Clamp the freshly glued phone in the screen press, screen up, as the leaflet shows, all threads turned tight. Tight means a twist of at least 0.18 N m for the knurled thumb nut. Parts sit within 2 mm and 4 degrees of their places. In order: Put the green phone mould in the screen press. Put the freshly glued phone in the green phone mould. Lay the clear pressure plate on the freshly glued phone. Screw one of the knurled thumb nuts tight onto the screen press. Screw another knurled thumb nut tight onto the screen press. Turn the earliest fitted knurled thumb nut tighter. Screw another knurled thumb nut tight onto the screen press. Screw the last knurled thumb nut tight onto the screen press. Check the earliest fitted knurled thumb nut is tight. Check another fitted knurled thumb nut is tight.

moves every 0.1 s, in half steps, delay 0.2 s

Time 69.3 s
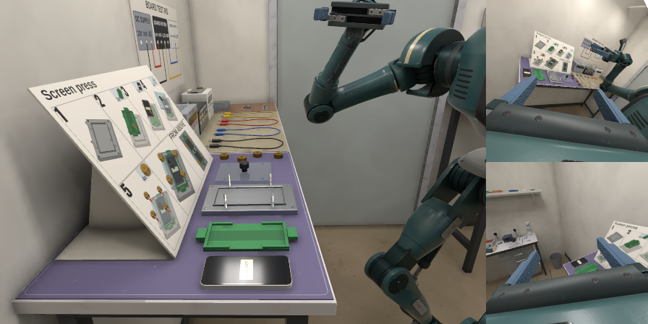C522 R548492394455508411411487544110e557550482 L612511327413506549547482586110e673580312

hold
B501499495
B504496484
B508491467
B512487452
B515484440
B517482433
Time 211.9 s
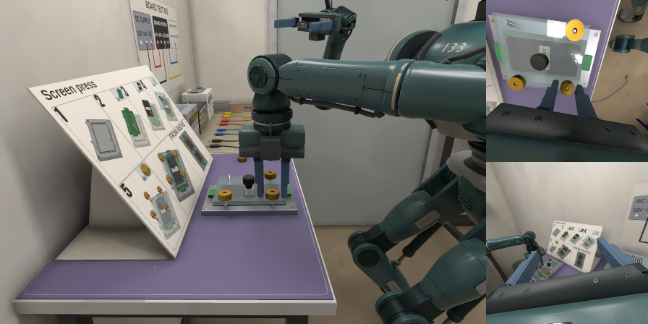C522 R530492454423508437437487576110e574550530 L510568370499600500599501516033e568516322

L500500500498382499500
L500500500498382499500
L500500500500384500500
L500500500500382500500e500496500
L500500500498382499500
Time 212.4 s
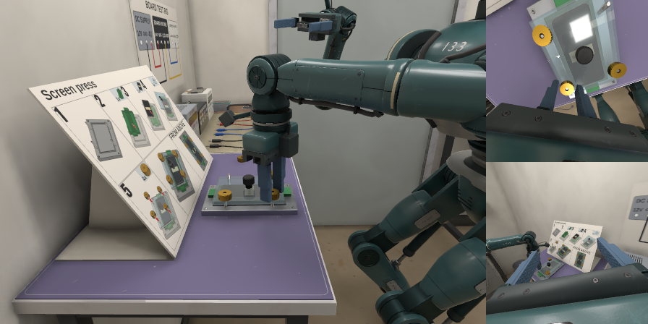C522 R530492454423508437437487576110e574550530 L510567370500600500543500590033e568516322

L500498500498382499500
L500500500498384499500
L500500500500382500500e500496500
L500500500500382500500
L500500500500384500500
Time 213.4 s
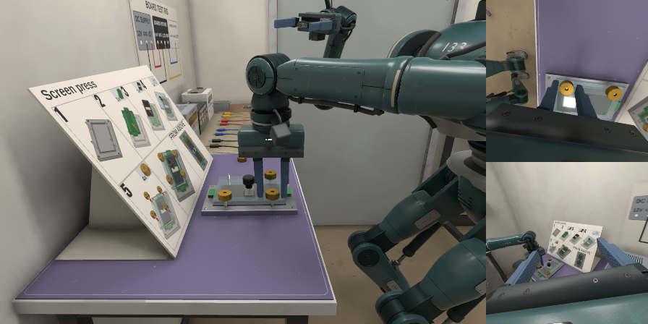C522 R530492454423508437437487576110e574550530 L510567371501600500400501510033e568515322

L498500499500508500485
L500500500500544500500
L500500500500582500500e499496502
L500500500500602500500
L500500500502606501500
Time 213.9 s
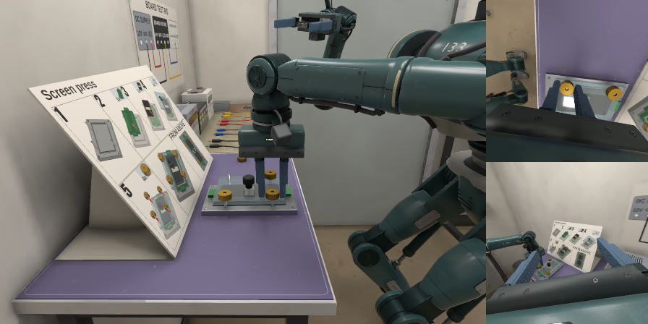C522 R530492454423508437437487576110e574550530 L510567370500600500405500530026e568515322

L500500500502608501500
L500500500502608501500
L500500500501606503500
L500500500501606503500e500494500
L500500500502606501500
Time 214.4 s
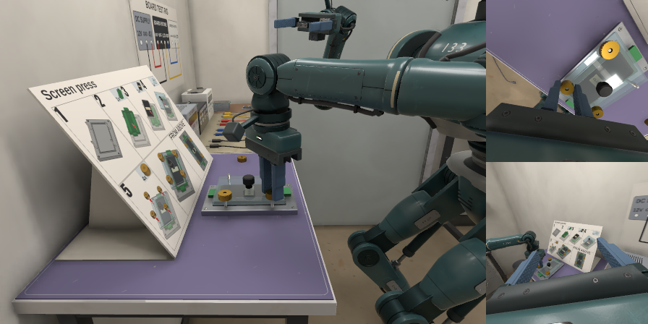C522 R530492454423508437437487576110e574550530 L510568370501600500471500596025e568516322

L500500500500608500500
L500500500502606501500
L500500500502606501500
L500500500502606501500
L500500500500608500500
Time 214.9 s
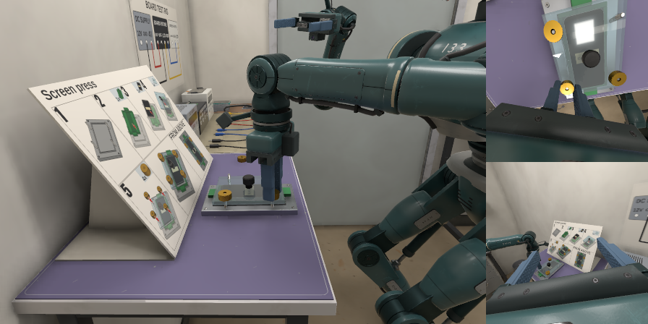C522 R530492454423508437437487576110e574550530 L510568370500600500562500578025e568516322

L500500500500608500500
L500500500502608501500
L500500500502606501500e500494500
L500500500502606501500
L500500500500608500500
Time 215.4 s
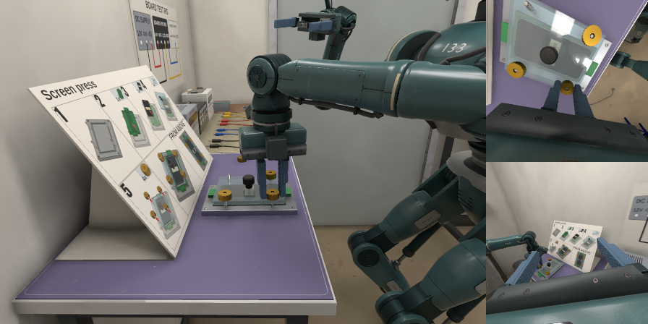C522 R530492454423508437437487576110e574550530 L510568370500600500600500492025e568516322

L500500500500600500500
L500500500502564501500
L500500500502524501500
hold
hold
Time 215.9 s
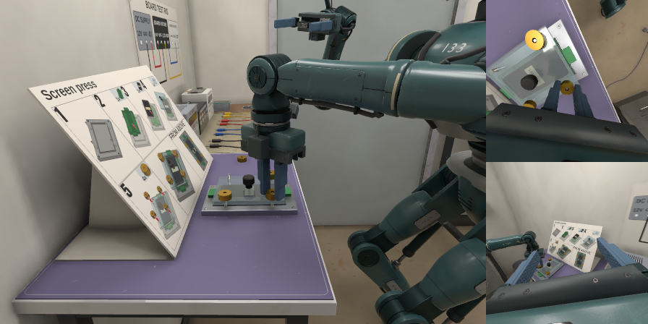C522 R530492454423508437437487576110e574550530 L510568370500600500567500426025e568516322

L500500500500538500504
L500500500500576500500
L500500500499592502500
L500500500499588502500
L500500500500556500500
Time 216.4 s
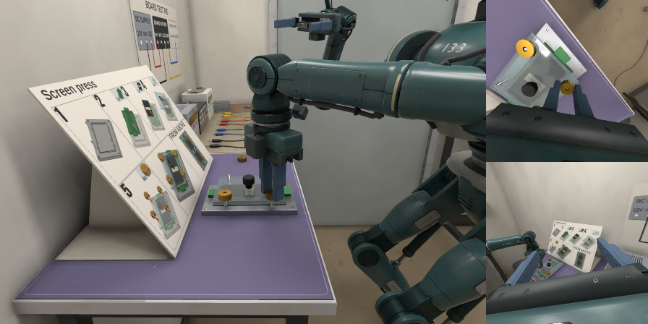C522 R530492454423508437437487576110e574550530 L510568370500600500537500407026e568517322

hold
L500500500500504500500
hold
L500500500500502500511
hold
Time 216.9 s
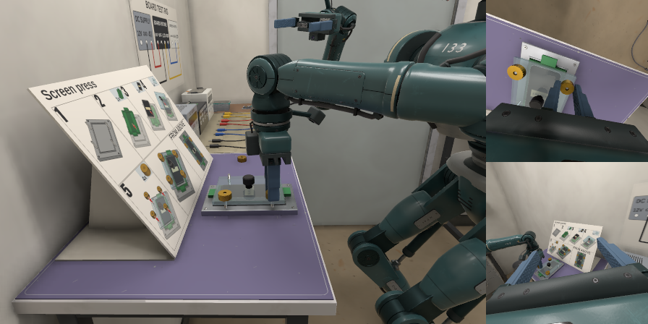C522 R530492454423508437437487576110e574550530 L510568370500600500505500400025e568517322

hold
hold
hold
hold
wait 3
L502494501
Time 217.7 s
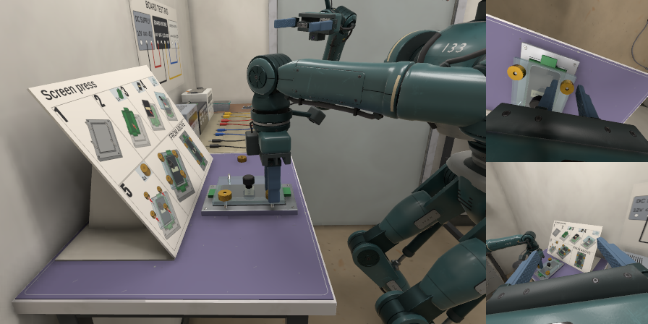C522 R530492454423508437437487576110e574550530 L510568370500600500505500400036e568517322

L501486503501498498500
L499474511502488496500
L500468524502474492500
L499470544502452486500e475482535
L500476562506432478500e471484544
L500480575511420477500
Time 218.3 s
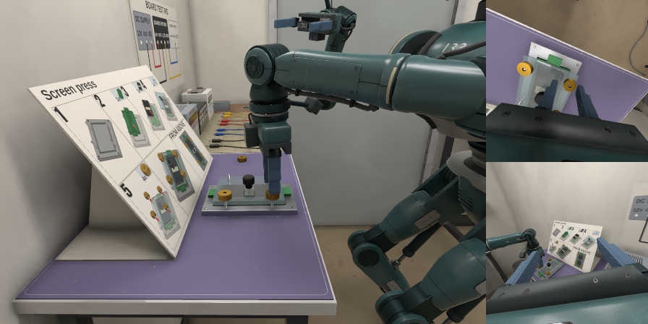C522 R530492454423508437437487576110e574550530 L510561375505600502524501403036e565514326

L497480581516416476500
L496480582518416480500
L495482582519416483500
L492488582523414484500
L487494583526414488500
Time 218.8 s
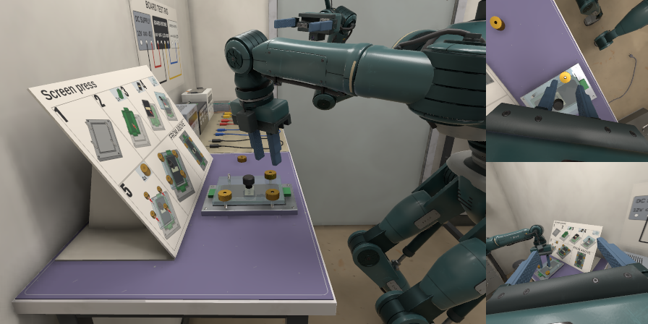C522 R530492454423508437437487576110e574550530 L509557394516596522580501440036e559514335

L486504582527412495500
L485514579527412499500
L482520576527414504500e511508481
L479520572525418508500
L480518566522422510500
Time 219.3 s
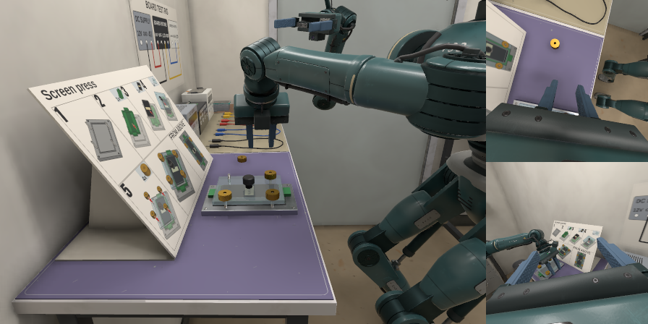C522 R530492454423508437437487576110e574550530 L506557416492587549599501514036e560518332

L483518559519428511500e487512518
Re500502500 L486520553518432513500e483528532
Re500504500 L486526549516438514500e478536543
L486524538512450512500
L492518521507470508500
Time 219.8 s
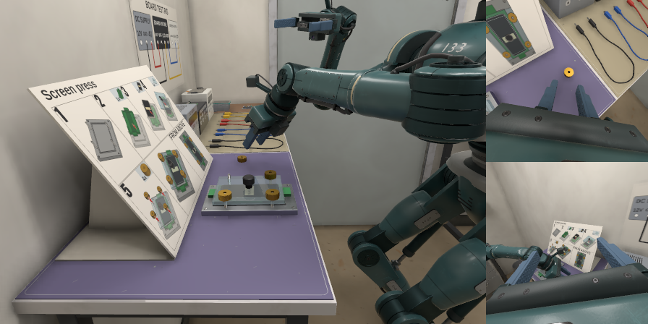C522 R530492454423508437437487576110e574550530 L502562432451574546569500572036e557522338

L496512505503486504500
L498508499
L500506500
hold
L500502500
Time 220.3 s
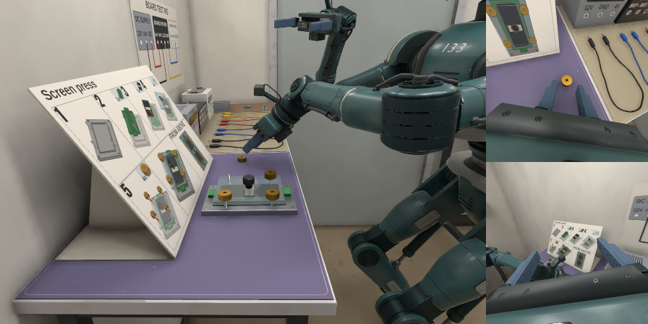C522 R530492454423508437437487576110e574550530 L501566436440570539554500584036e555525342

hold
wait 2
L495504502
L488512506
L483522512
L479526517
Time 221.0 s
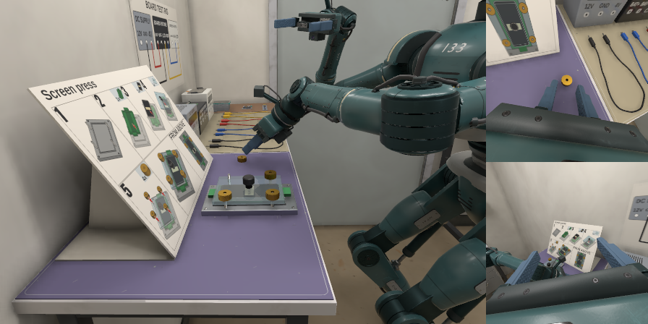C522 R530492454423508437437487576110e574550530 L500568437440570539554500584036e555526343

L475526515
L478524514
L485518508
L491508505
L496504503
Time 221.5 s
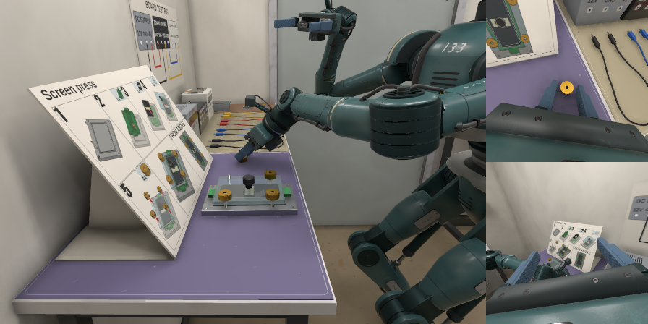C522 R530492454423508437437487576110e574550530 L495574441440570539554500584036e554530348

hold
hold
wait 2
L501500498500500500483
L501498498
hold
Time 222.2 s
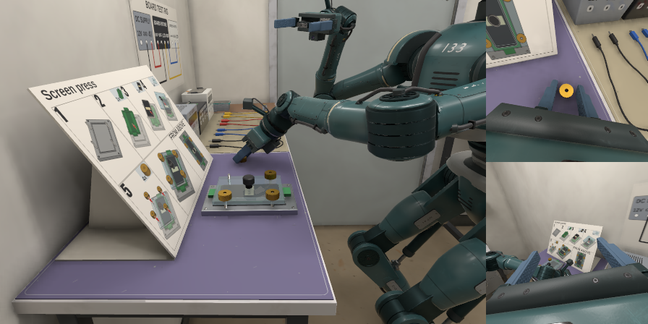C522 R530492454423508437437487576110e574550530 L494574441440570539554500584036e554530349

hold
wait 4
L500498500
hold
L503496499
L506492496
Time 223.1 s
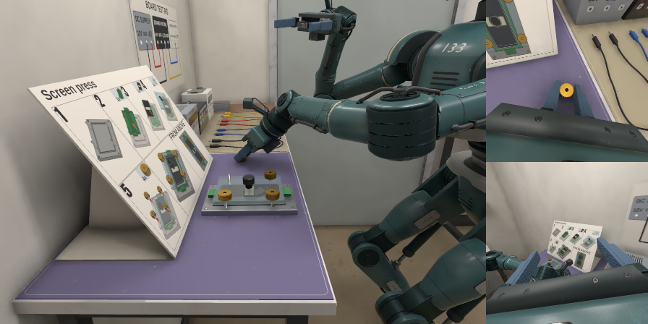C522 R530492454423508437437487576110e574550530 L494574441440570539554500584025e554530349

L509482482
L511474463
L508468437e521476441
L501468410e534474423
L495470389e546476411
